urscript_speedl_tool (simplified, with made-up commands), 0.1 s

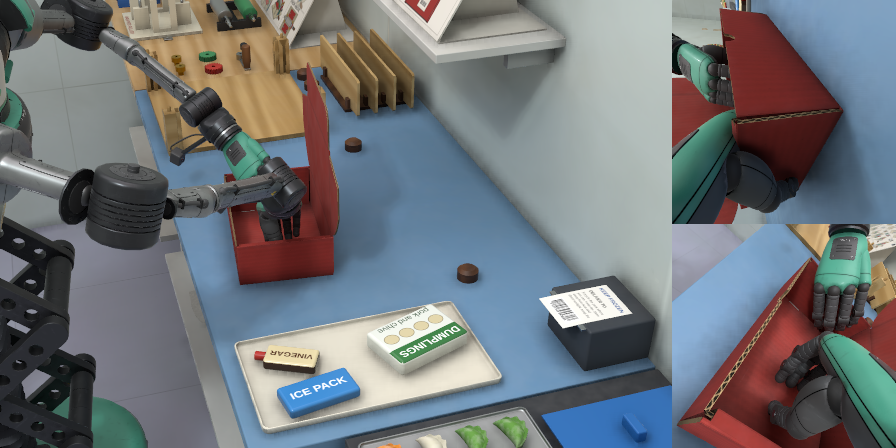R -115 958 1438, 7 100 2, -22 -1 98, 22, tips 14 29 123, 20 65 124, 4 68 125, -13 69 122, -27 71 109. L -117 951 1608, 69 71 14, -19 -1 98, 15, tips 12 -30 124, 21 -60 124, 4 -60 124, -12 -58 121, -27 -61 109. Base. Camera 975, -1 53 85, 100 1 0

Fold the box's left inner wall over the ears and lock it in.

right: speedl(in_tool([0.000, 0.000, 0.000, 0.00, 0.00, 0.00]), a=5)
right: rq_move(184)
right: set_thumb([0.000, 0.000, 0.000])
right: set_index([0.000, 0.000, 0.000])
right: set_middle([0.000, 0.000, 0.000])
right: set_ring([0.000, 0.000, 0.000])
right: set_little([0.000, 0.000, 0.000])
left: speedl(in_tool([-0.094, -0.005, -0.089, 0.00, 0.00, 0.00]), a=5)
left: rq_move(253)
left: set_thumb([0.009, -0.026, -0.018])
left: set_index([0.000, 0.010, -0.008])
left: set_middle([0.000, 0.000, 0.000])
left: set_ring([0.000, 0.000, 0.000])
left: set_little([0.000, 0.000, 0.000])
set_base([0.000, 0.000, 0.00])
